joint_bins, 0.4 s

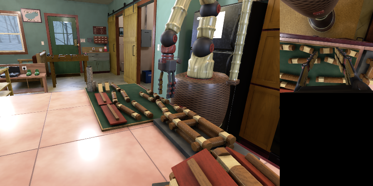R joints 0 -8 39 120 0 28 10, 390 -1 68, 0 0 -100, 19 98 0, 66. Torso joints 293. Camera 1075 524 331, -66 -69 -30, -73 68 1

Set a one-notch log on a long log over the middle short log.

129 131 130 127 128 124 127 128 128
